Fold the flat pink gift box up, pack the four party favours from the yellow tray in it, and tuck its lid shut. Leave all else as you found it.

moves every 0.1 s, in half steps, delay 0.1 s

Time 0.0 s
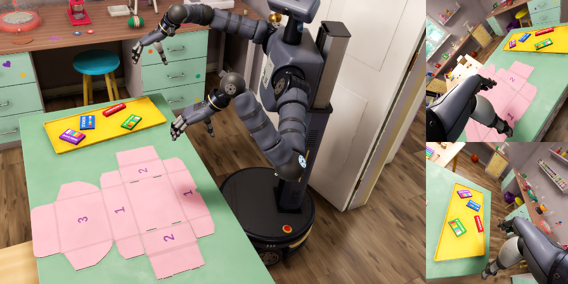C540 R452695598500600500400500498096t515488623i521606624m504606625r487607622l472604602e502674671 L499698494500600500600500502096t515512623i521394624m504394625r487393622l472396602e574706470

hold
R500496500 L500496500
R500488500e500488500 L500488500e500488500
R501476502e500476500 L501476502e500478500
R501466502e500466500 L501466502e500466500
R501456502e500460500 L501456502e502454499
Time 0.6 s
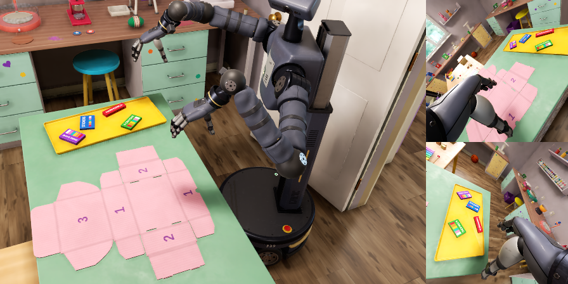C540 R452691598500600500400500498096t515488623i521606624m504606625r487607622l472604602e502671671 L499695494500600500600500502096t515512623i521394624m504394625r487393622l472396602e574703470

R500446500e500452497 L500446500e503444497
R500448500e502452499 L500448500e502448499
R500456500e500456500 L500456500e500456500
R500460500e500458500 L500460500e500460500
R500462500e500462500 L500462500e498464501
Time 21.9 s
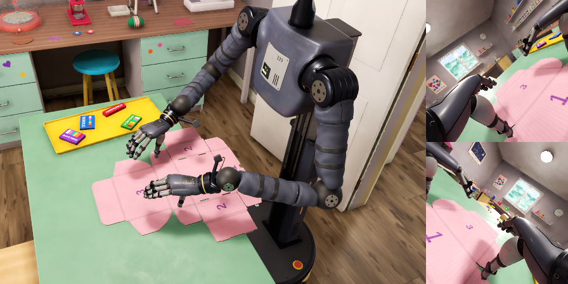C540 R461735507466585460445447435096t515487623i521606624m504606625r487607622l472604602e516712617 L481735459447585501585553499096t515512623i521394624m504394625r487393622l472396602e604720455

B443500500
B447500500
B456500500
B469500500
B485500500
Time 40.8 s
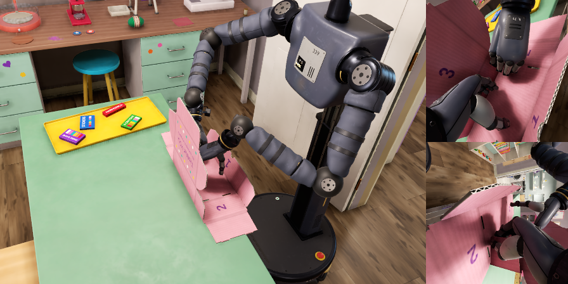C540 R495746517454577456570500428000t521547620i520560625m504553622r488554622l472556609e511681627 L513739495504599487599494486074t515496624i521411626m504404626r488407621l472405607e602712459

L488430481504498502500t500494500i500504500m500511500r500505500l500509502
L499440469510496502500t500496500i501500500m500499500r500503500l500505501
L517462450515494505500t501485499i500507500m500499500r500501500l500503500
L533482431522492510500t500499500i500502500m500504500r500502500
L545496424529490512500t501490499i500506499m500507499
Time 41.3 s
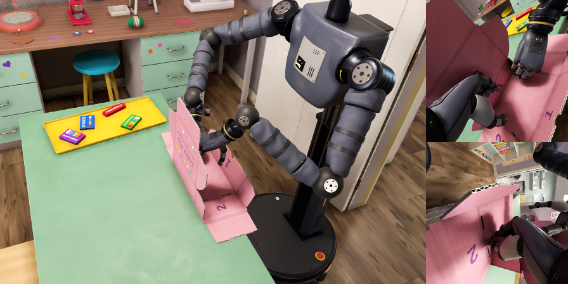C540 R495746517455577456570500428000t521547620i520560625m504553622r488554622l472556609e510681627 L514723488501600496599499489055t515484624i521418626m504410626r488415621l472414609e600708454

L546504419529488512500t500506500i500499499
L541510416525490510500t500505500i500498500
L535514413524492509500
L528520411521494506500
L522524409517496504500
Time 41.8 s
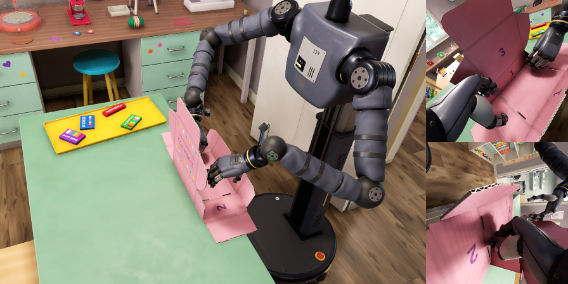C540 R495746517454577456570500428000t521547620i520560625m504553622r488554622l472556609e510681627 L526724468490598519599510499056t515488624i521417625m504417625r488417621l472415609e627706445

L515528407514498504500
L509532410513498502500
L495536419511496501500
L479538433510496502500
L461542449507496502500
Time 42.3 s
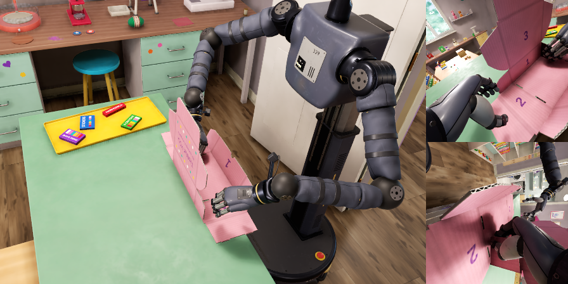C540 R495746517454577456570501428000t521547620i520560625m504553622r488554622l472556609e510681627 L529731446486594530599513503057t515489624i521417625m504417625r488417621l472415609e637700440

L453544461506496500500
L458534473
L471524483502498499500
L485514489
hold
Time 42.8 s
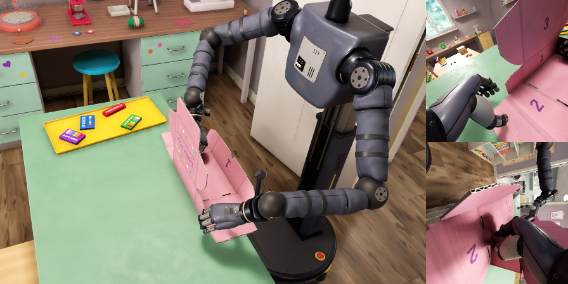C540 R495746517455578456570500428000t521547620i520560625m504553622r488554622l472556609e510681627 L520739440485593533599513506057t515489624i521417625m504417625r488417621l472415609e628703441

hold
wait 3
L496506493
L495508491
hold
hold
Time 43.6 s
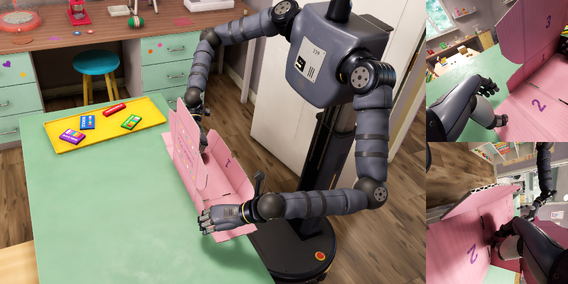C540 R495746517454577456570500428000t521547620i520560625m504553622r488554622l472556609e510681627 L520739439485593533599514506057t515489624i521417625m504417625r488417621l472415609e627703441

L486508502
L475510511
L473512527
L479514537500500500500
L499512541497496503500
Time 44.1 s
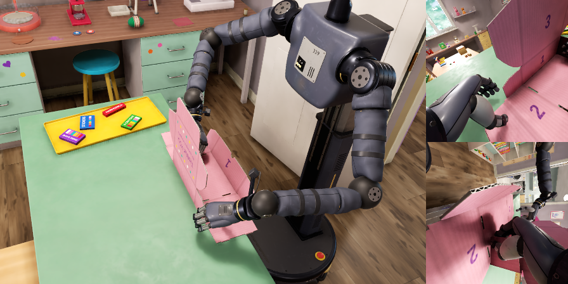C540 R495746517455578456570500428000t521547620i520560625m504553622r488554622l472556609e510681627 L516740444485593533599513506057t515489624i521417625m504417625r488417621l472415609e624704443

L522510540494490502500
L536508541491486502500
L537504545489482502500
L528504553490478501500i501501500
L517504559492476499500
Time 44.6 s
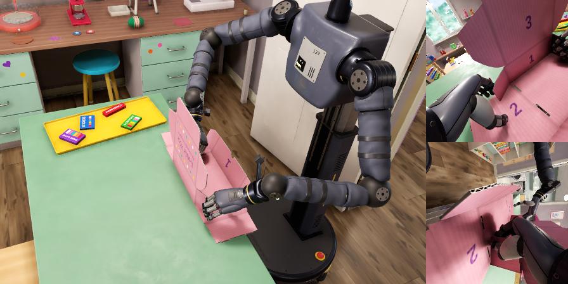C540 R495746517454578456570501428000t521547620i520559625m504553622r488554622l472556609e510681627 L523741456480595523597517517057t515489624i520417625m504417625r488417621l472415609e634708448

L504504563493476498500
L493502562496478498500
L481502557502482499500
L469504556506488500500i502499500
L456504550507494502500
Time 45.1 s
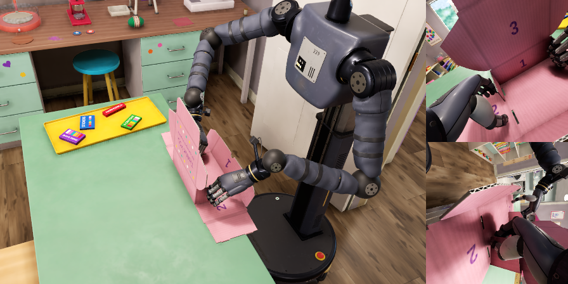C540 R495746517454578456570501428000t521547620i520559625m504553622r488554622l472556609e510681627 L523741471476596515592517536056t515489624i519419625m504417625r488417621l472415609e636718466

L448504541507498502500i503497500
L450504522506500500500i503498500
L455504510i502498500
L463504500i500499500
L475506498i499500500
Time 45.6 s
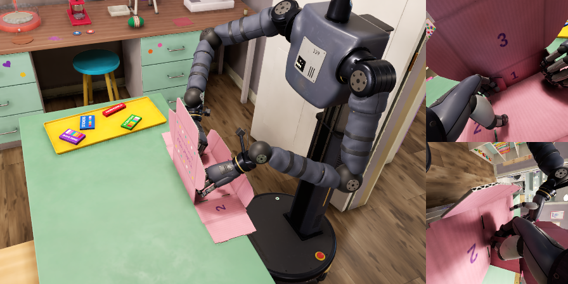C540 R495746517454577456570501428000t522547620i520560625m504553622r488554622l472556609e510681626 L513741479474595518590518539056t515489624i523416625m503419625r488417621l472415609e625722475

L496506495502502499500m501498501
L516506491i499501500
L540506478496500498500m501498500
L553506467489500499500
L553504451489500499500m500500499
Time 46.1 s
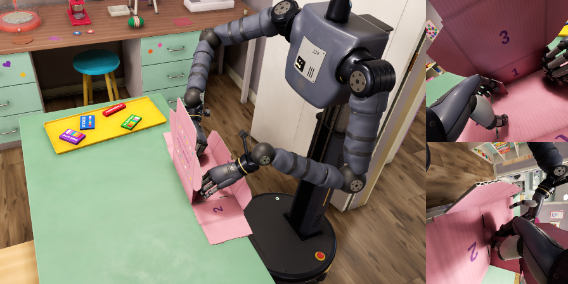C540 R495746516454577456570500428000t522547620i520560625m504553622r488554622l472556609e510681626 L517741476473595516590519539057t515489624i521417625m504417625r488417621l472415609e628722474

L545502439490500501500m500501500
L544500426490504504500
L552498423488508505500
L565500435487506506500
L577504454485502508500
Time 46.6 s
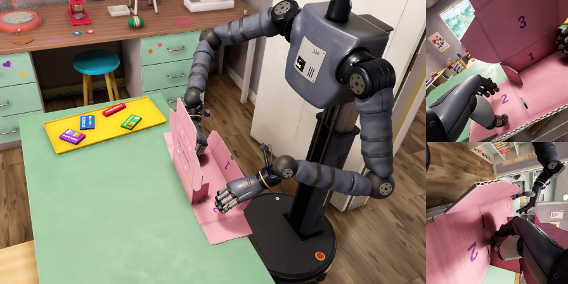C540 R495746516454577456570500428000t522547620i520560625m504553622r488554622l472556609e510681626 L532741459471595506591526533057t515489624i521417625m504417625r488417621l472415609e645715463

L586510480487500509500
L592514502487498509500
L591518516490498506500
L582522524495498504500
L564520524
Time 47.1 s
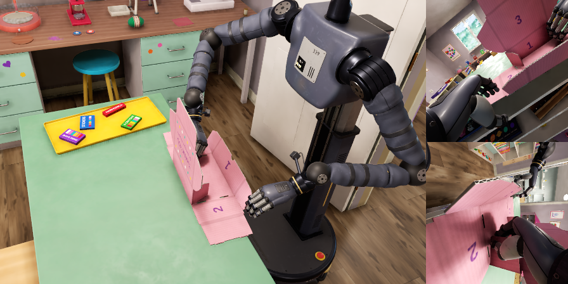C540 R495746516454577456570500428000t522547620i520560625m504553622r488554622l472556609e510681626 L556743458463593495588537530057t515489624i521417625m504417625r488417621l472415609e672705469

L543516518500500500500
L519512510
hold
hold
hold
